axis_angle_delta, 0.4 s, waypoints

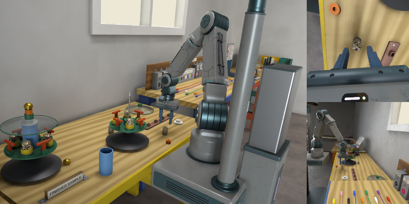R 391 -197 78, 0 0 -100, 95 31 0, 42. Base. Camera -296 884 570, 56 -78 -29, -80 -60 7

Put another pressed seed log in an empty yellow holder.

position: -0.1 -0.1 -3.9; rotation: -0.97 0.23 0.12 0.1; gripper: 4.3
base: 0.0 0.0 0.0
